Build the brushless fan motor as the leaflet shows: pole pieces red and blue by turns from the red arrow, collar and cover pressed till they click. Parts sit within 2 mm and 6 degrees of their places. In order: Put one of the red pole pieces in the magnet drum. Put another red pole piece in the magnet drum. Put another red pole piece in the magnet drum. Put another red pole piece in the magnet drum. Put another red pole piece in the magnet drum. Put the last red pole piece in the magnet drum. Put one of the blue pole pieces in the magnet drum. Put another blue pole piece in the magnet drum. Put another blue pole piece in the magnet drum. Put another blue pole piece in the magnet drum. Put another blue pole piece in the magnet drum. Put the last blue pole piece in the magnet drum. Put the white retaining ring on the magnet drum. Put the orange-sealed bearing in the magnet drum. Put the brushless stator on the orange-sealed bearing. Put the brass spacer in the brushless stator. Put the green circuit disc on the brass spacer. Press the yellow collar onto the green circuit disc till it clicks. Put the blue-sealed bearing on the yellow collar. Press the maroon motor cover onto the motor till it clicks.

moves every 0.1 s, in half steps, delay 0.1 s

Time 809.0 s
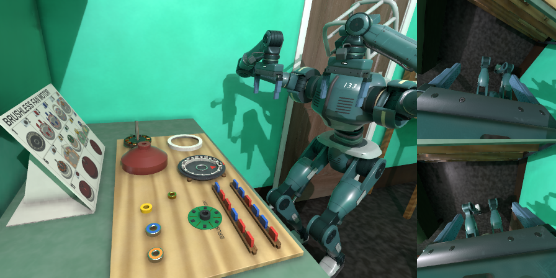C522 R561546496499600499449500586110e548525562 L606535434500600501450499586110e661515395

hold
B503501499
B509503497
B519506494
B529510491
B538513487
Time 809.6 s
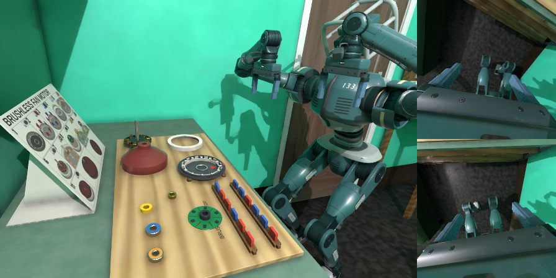C522 R557546493499600499451500587110e546525560 L601534431500600501451499587110e657515392

B546515485
B552517483
B558519481
B562520480
B564521479
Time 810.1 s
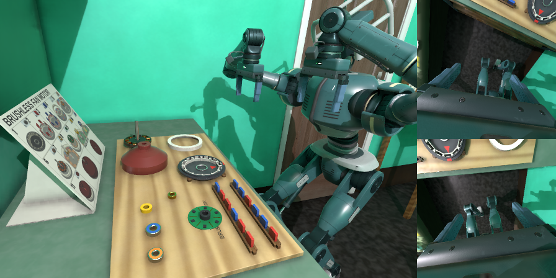C522 R534546477499600499457500590110e526525544 L573535411500600501457499590110e625515368

B565521478
B565521478
B564521479
B560520481
B555518482
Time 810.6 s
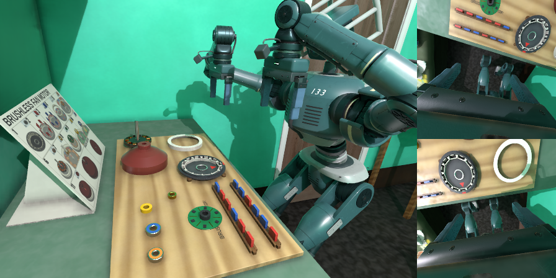C522 R509546462499600499463500593110e508525531 L544535394500600501463499593110e595515349

B548516484
B542514486
B533511489
B524508492
B515505495
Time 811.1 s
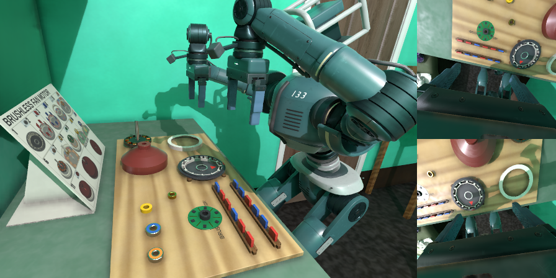C522 R489546452499600500468500595110e490525519 L520535382500600501469499595110e566515332

hold
hold
hold
hold
hold
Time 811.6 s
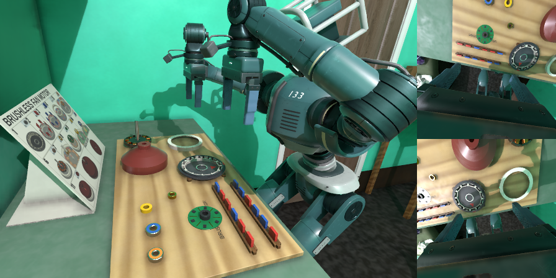C522 R488546451499600500469500595110e489525519 L519535381500600501469499595110e564515332

hold
R499502503500500500460 L500502500500498500460
R496514517500500500460e505500524 L498510501500484500460e513488499
R490528536500500500460e513498549 L499520503500470500460e523476499
R486542557500500500460e523496575 L500530504500464500460e528472500
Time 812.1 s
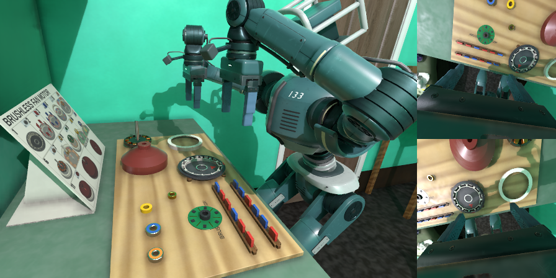C522 R487549455499600500469500595091e490524524 L519537381500600501458499591088e567512331

R481556572499500498460e535494589 L498538505500462500460e525476499
R477562580499500498460e541498594 L496544506500462500460e514490499
R478562581500500500460e539516584 L497546508501462502460e505502496
R479562579500500500464e537532574 L496550506501462502460
R477562580 L496550506500462500468
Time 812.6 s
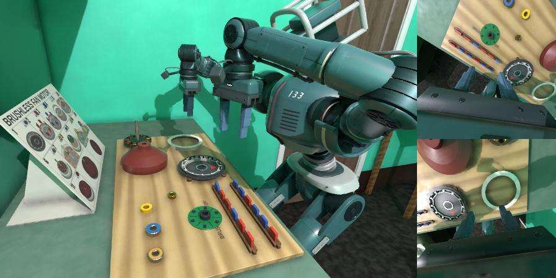C522 R482564473499600500468500595051e498525542 L518547383500600501432499573047e570510331

R477562580 L497552508500462500500
R477562580 L497552508500462500500
R479562579 L496554506500462500500
R480558574500502500500 L494552507500462500500
R483548562 L495552508500464500500
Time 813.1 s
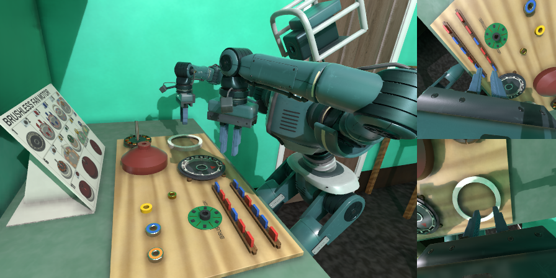C522 R476580495500600500468500595028e509536559 L516561385500600500410500544020e568513330

R488536546 L497552508500464500500
R492518524 L497552508501462502500
L497552508501462502500
R500500500 L496550506500462500500
L496548506500462500500
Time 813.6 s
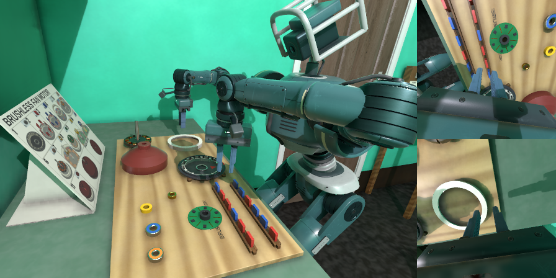C522 R474587503500600500469500595028e516539565 L515577387500600500400500507020e565518330

L496544506500462500500
L498542505500462500500
L498534505500462500500
L500526504500466500500e493500503
L499520503500478500500
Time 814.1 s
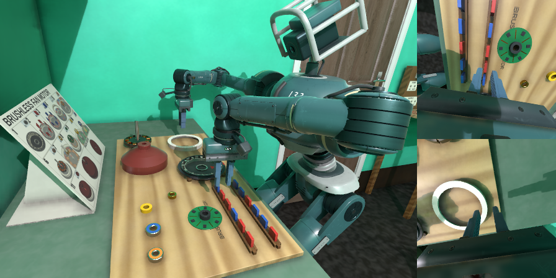C522 R474587503500600500469500595028e516539565 L514587388501600500404501472020e561521331

L500516500
L500512500
L500508500
hold
L500502500
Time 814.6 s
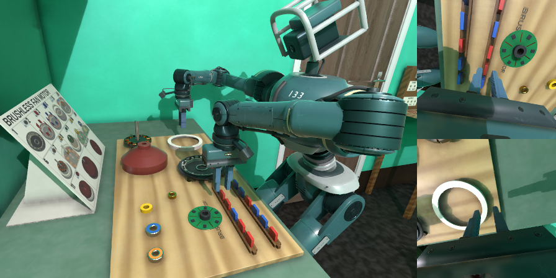C522 R474587503500600500469500595028e516539565 L514590388500600500405500469020e561521331

hold
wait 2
L503508501
L504516500501498502500
L504518500
L502514499
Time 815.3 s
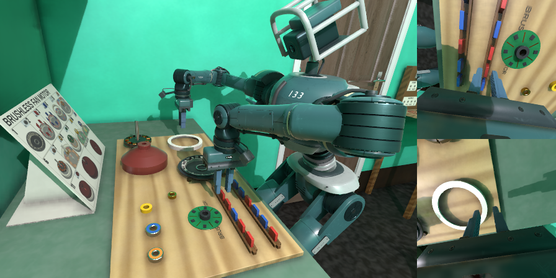C522 R474587503500600500469500595028e516539565 L515593388500600500405500468020e561523330

L500512500
L500510500
hold
hold
L500500500500500500480
hold
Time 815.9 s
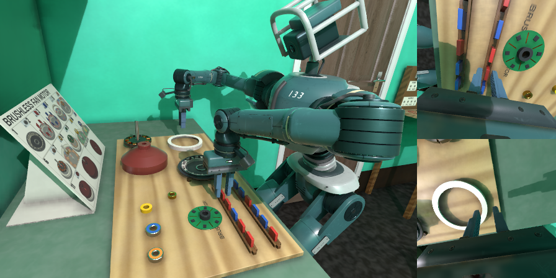C522 R474587503500600500469500595028e516539565 L515595388500600500405500468020e561524330

hold
hold
hold
hold
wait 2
L500486500
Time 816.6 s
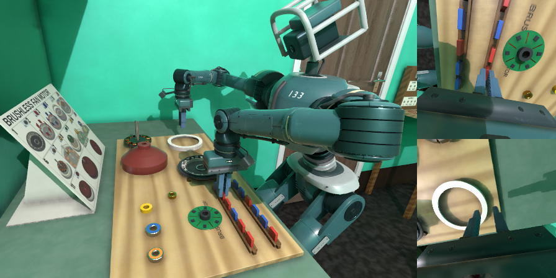C522 R474587503500600500469500595028e516539565 L515595388500600500405500468006e561524330

L499472503
L500458511
L500454522
L498456546
L497466565e462466540
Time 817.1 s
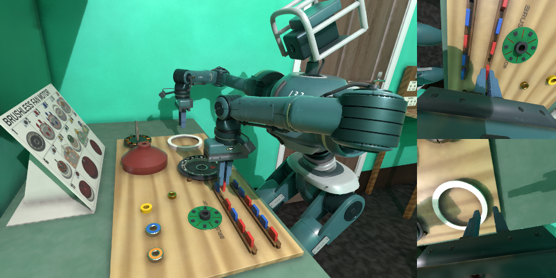C522 R474587503500600500469500595028e516539565 L515586392500600500405500468006e560520331

L498478584
L501490596
L500502601
L499510601
L500514599
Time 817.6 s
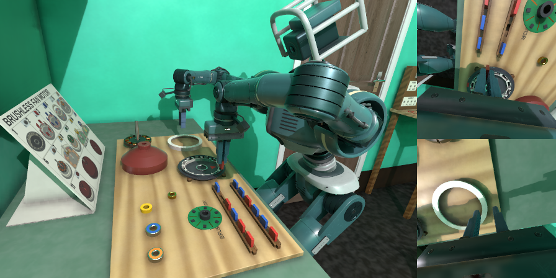C522 R474587503500600500469500595028e516539565 L515583419500600500405500468006e543513350

L499516592e451494577
L499516574
L499514554
L500514528
L501514508
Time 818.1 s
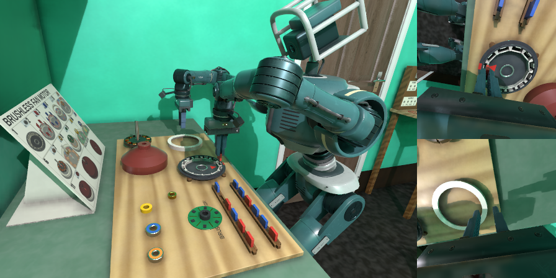C522 R474587503500600500469500595028e516539565 L515586436500600500405500468006e534513364

L500512500
L500508500
hold
hold
L499500498
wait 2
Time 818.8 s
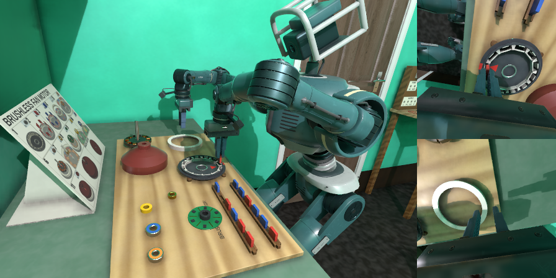C522 R474587503500600500469500595028e516539565 L515589436500600500405500468006e533514365

hold
L500502500
L503504501
L503508501
L500510500
L500512500
L500514500
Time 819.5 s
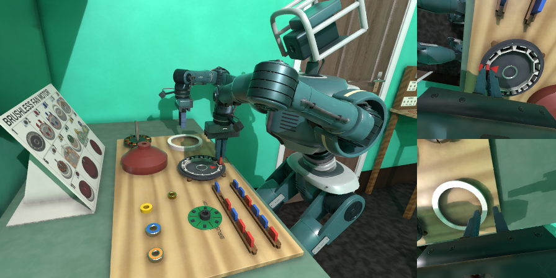C522 R474587503500600500469500595028e516539565 L515590436500600500405500468006e533515366

L500514500
L500514500
L500510500
hold
hold
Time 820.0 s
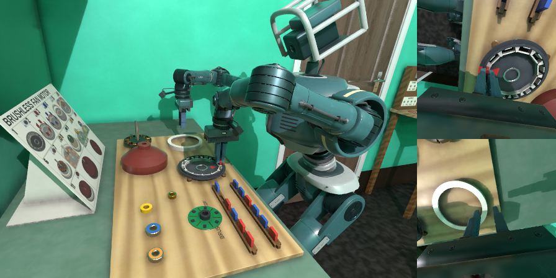C522 R474587503500600500469500595028e516539565 L515594436500600500405500468006e532517366

L500500500
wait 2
L500500500502500499515
L500500500502500499510
L500500500500500500500
hold
L500492500
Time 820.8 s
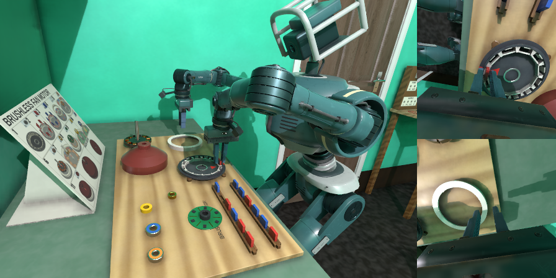C522 R474587503500600500469500595028e516539565 L515594436500600501405501468016e532517366

L499476498
L501470487500500500504
L502476467
L503484441
L503488415
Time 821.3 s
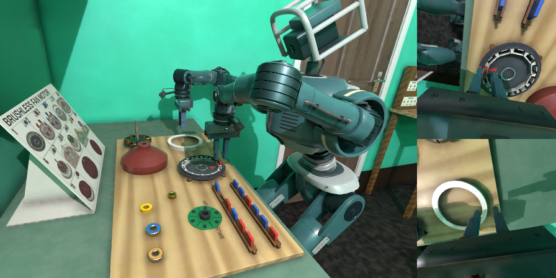C522 R474587503500600500469500595028e516539565 L515588431500600501405500468020e536515359

L506492399e560496417
L507496392
L509498389
L507500390
L506500393
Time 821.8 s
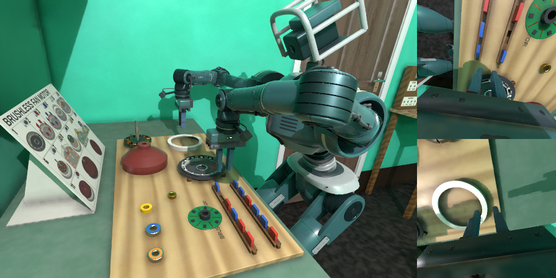C522 R474587503500600500469500595028e516539565 L517587404500600501405500468020e555517337

L506500393
L506500405
L506502427e553510471
L502506454
L499510481498500501500
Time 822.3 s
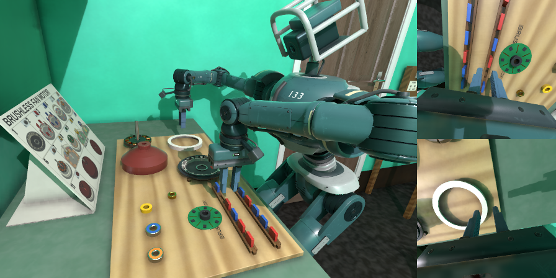C522 R474587503500600500469500595028e516539565 L518587380500600501405500468020e571522326

L500512496
L500510500
L500506500
hold
hold
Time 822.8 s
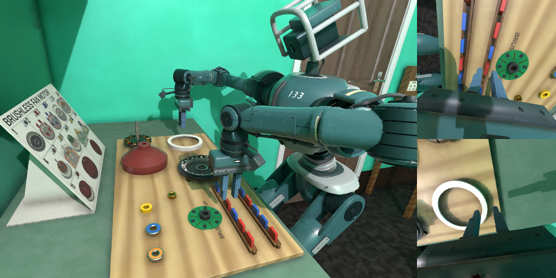C522 R474587503500600500469500595028e516539565 L518589378499600500405500468020e571523325

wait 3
L500510500
L499518503
L501520502
L500518500
L500514500
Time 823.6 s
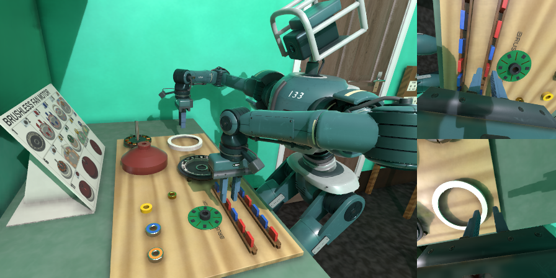C522 R474587503500600500469500595028e516539565 L518593379500600500405500468020e570524325

L500510500
L500506500
hold
hold
L500500500499500498480
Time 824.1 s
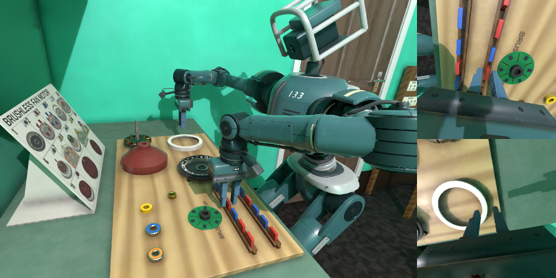C522 R474587503500600500469500595028e516539565 L518595379499600500405500468020e570525325

hold
L500500500500500500500
hold
hold
hold
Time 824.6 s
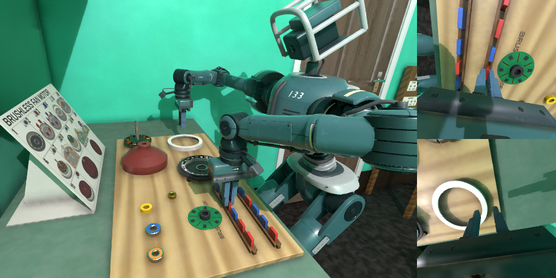C522 R474587503500600500469500595028e516539565 L518595379500600500405500468006e569525325

L500486500500498500500
L499472503500494500500
L496460512500486500500
L493456526500476500500
L489460549500470500500e466464528
